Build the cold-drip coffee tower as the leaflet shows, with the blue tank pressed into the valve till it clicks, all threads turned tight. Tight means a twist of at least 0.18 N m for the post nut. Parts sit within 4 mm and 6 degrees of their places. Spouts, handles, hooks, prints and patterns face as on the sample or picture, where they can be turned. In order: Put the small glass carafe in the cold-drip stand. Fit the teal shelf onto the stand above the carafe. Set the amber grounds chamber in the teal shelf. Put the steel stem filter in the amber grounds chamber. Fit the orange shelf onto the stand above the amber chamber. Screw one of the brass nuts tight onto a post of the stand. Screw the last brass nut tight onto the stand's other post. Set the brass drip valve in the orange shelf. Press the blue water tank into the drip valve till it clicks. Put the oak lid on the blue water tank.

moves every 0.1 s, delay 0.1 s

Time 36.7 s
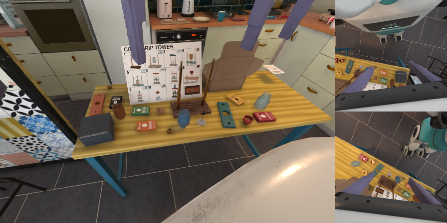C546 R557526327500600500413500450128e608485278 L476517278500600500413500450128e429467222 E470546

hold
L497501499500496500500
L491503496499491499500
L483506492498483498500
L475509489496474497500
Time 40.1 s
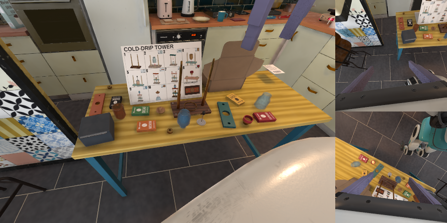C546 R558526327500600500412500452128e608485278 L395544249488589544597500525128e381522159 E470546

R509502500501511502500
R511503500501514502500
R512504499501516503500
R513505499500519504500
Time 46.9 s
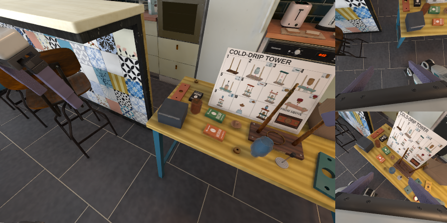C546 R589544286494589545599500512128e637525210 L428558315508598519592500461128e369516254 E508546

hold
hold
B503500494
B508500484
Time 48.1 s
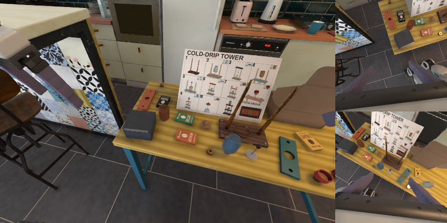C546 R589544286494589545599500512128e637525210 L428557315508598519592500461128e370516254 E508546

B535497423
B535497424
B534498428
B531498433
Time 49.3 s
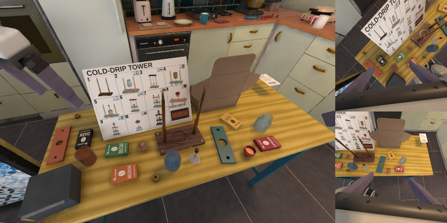C546 R589544286494589545599500512128e637525210 L428557314508598519592500461128e369516254 E508546

hold
hold
R502505506501499500460
R504511512501499500460
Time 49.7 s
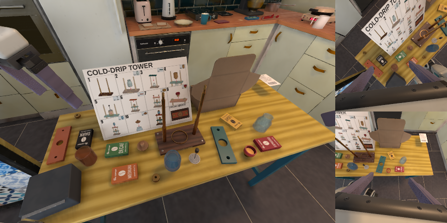C546 R589544286494589545599500512128e637525210 L428557314508598519592500461128e369516254 E508546

R507519520502498501460
R509525528503497501500
R511530534504496500470
R512532536505496500500
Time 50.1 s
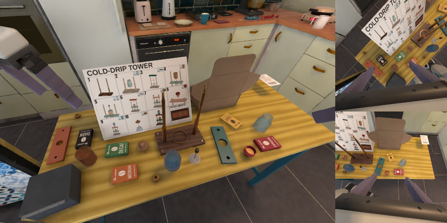C546 R592552295492588547599501515091e637527210 L428557314508598519592500461128e369516254 E508546

R513533537505496501500
R513533537505495501500
R512533537505495501500
R512533537505496501500
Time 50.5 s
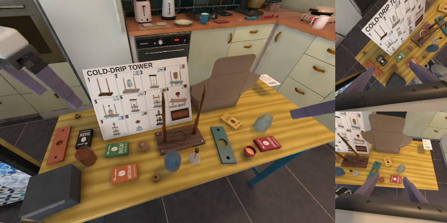C546 R597566311488585551597501522083e637530211 L428557314508598519592500461128e369516254 E508546

R512533538505496501500
R512533538505496501500
R512533537505496501500e497498522
R512532537505496501500
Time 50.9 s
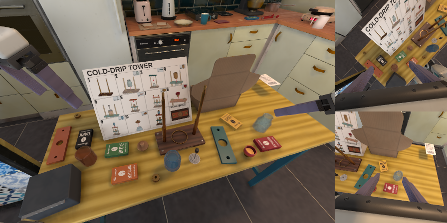C546 R602581327483581555596501529083e637530218 L428557314508598519592500461128e369516254 E508546

R512529535505496501500
R510528531504497501500
R507521524503498500500
R505513517502498500500
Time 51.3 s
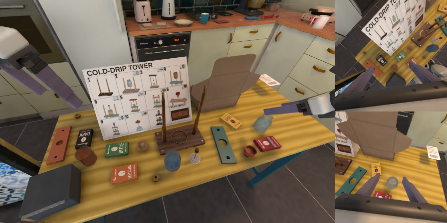C546 R607595342478578559594501534083e635531229 L428557314508598519592500461128e369516254 E508546

R503505509
hold
hold
hold
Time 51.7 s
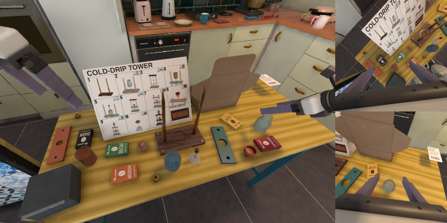C546 R609598346477577560593500536083e634532233 L428557314508598519592500461128e369516254 E508546

R500507500
R499516500
R499525500501500500500
R500529501
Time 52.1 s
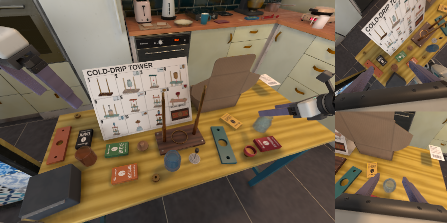C546 R608603346477577560593500536083e634533233 L428557314508598519592500461128e369516254 E508546

R500532500
R499531500
R500527500
R500522500
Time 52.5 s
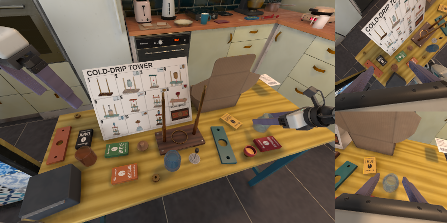C546 R608617346477576560593500536083e633537236 L428557314508598519592500461128e369516254 E508546

R500517500
R500512499
R501506500
R500502500
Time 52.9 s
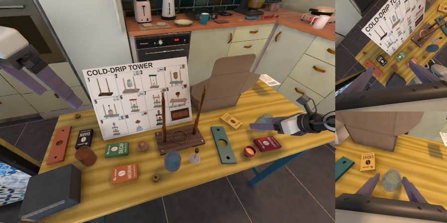C546 R608623346477576560593500536083e632540237 L428557314508598519592500461128e369516254 E508546

hold
hold
R500500500500500500471
hold
hold
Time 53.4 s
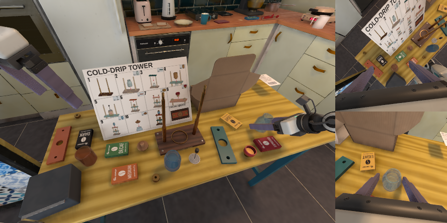C546 R608624346477576560593500536083e632540238 L428557314508598519592500461128e369516254 E508546

hold
hold
hold
R500499500
R500493500
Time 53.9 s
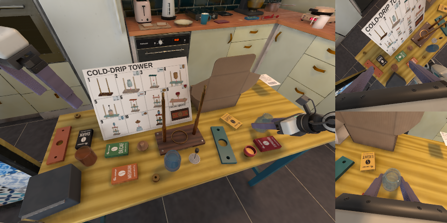C546 R608624346477576560593500536057e632540238 L428557314508598519592500461128e369516254 E508546

R500485500
R498475498500501500500e503488495
R493467495e505482489
R483464486500502500500e506484483
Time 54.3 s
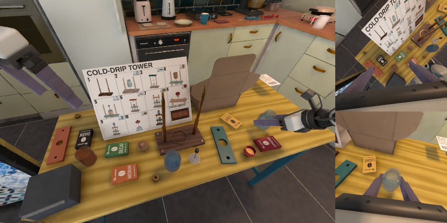C546 R607615346477576561594500535057e633538236 L428557314508598519592500461128e369516254 E508546

R472467478500504500500
R464472475500504500500
R460477474499504501500
R457480475
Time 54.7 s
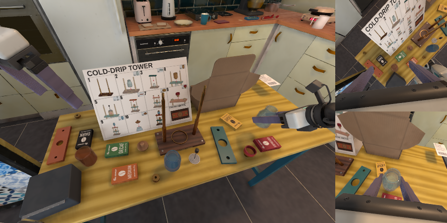C546 R595602336481576562595499530057e635532228 L428557314508598519592500461128e369517254 E508546

R454484477500501501500
R452488480
R450491481
R448494483499498500500e492494527
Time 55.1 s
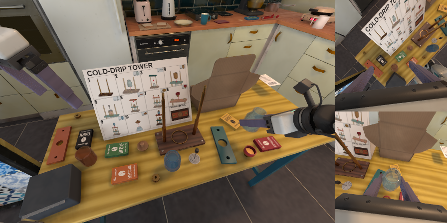C546 R574595326482576562596500528057e635531227 L428557314508598519592500461128e369517254 E508546

R447497486499497500500e490493533
R446500488500496501500e486495537
R446502489500495501500
R446503490500495500500
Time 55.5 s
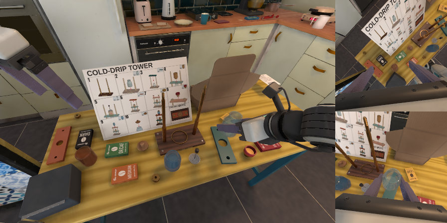C546 R551594320479576561594500533057e631529241 L428557314508598519592500461128e369517254 E508546

R446504492500495500500e471502546
R446506495500495501500e466502545
R447509501500495501500e463504543
R453514512500496500500
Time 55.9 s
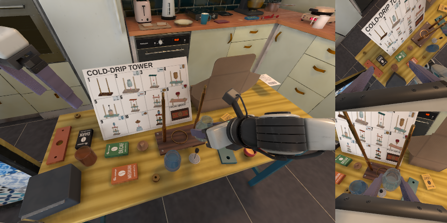C546 R527597317474576559592500540057e619530261 L428557314508598519592500461128e369516254 E508546

R461519522500497500500
R475526527500498501500
R487530527500498501500
R496527519e492513505
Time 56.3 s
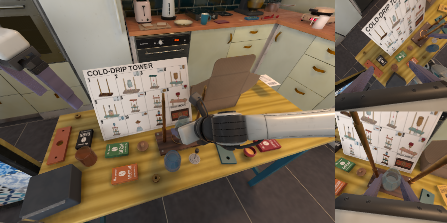C546 R512607327472577558590500543057e604536275 L428558314508598519592500461128e369517254 E508546

R501520508
R502511502
hold
hold
